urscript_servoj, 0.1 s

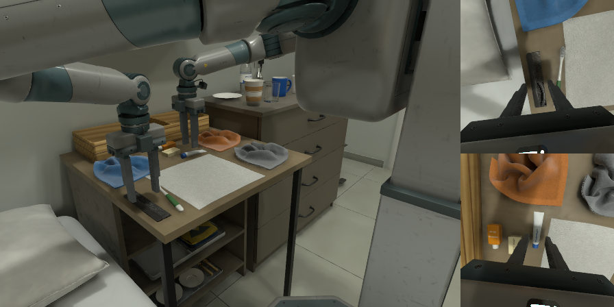R joints 79 14 -99 85 -100 78 -18, 622 -11 813, 0 0 -100, -100 0 0, 42. L joints 73 59 -100 128 67 -76 73, 435 287 801, 0 0 -100, 0 -100 0, 56. Torso joints 717. Base. Camera -176 597 1160, 65 -67 -37, -72 -70 -1
servoj([1.3874, 0.2492, -1.7228, 1.4753, -1.7379, 1.3596, -0.3164]) # right
rq_move(171) # right
servoj([1.2733, 1.0234, -1.7516, 2.2408, 1.1630, -1.3323, 1.2825]) # left
rq_move(143) # left
set_torso([0.717])
set_base([0.000, 0.000, 0.0000])

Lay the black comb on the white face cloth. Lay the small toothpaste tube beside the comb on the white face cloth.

servoj([1.3524, 0.2382, -1.7385, 1.4408, -1.7630, 1.3299, -0.3302]) # right
servoj([1.2569, 1.0135, -1.7828, 2.2161, 1.1309, -1.2984, 1.2831]) # left
set_base([0.000, 0.000, -0.0001])
